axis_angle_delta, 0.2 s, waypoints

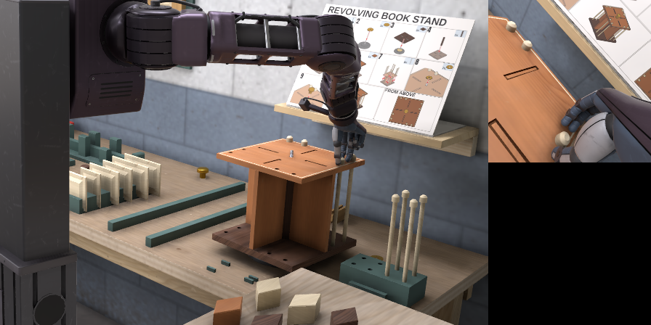R 631 -135 261, 1 0 -100, 95 31 1, 27, tips 12 19 104, 20 58 105, 5 59 105, -8 34 52, -18 33 47. Base. Camera -661 -1161 696, 67 70 -27, 73 -68 6

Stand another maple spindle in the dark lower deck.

position: 0.0 0.0 0.0; gripper: 2.7; thumb: 0.0 0.0 0.0; index: 0.0 0.0 0.0; middle: 0.0 0.0 0.0; ring: 0.0 0.0 0.2; little: 0.1 -0.1 0.2
base: 0.0 0.0 0.0
